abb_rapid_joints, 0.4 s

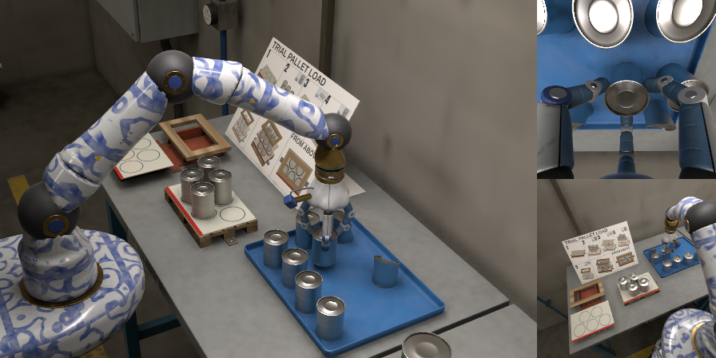R joints 1 43 -20 80 15 61 -83, 589 -126 81, -1 0 -100, 51 86 0, 48, tips 0 -32 145, 28 17 146, -27 16 145. Torso joints 536. Base. Camera -111 -1189 1048, 39 74 -55, 89 -46 1
MoveAbsJ [1.0,42.5,-19.7,79.6,15.2,60.8,-83.0], vmax, fine, tool0;
g_MoveTo 48.2;
Set_thumb [0.0,-32.4,145.4];
Set_index [27.8,16.5,145.6];
Set_middle [-27.2,15.9,145.5];
Set_torso [536.2];
Set_base [0.0,0.0,0.0];

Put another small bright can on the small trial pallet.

MoveAbsJ [-2.3,36.2,-22.0,78.4,13.8,68.5,-80.7], vmax, fine, tool0;
g_MoveTo 33.4;
Set_thumb [0.0,-7.0,135.0];
Set_index [-3.2,-2.4,127.6];
Set_middle [4.3,-2.1,127.9];
Set_base [0.0,0.2,0.0];
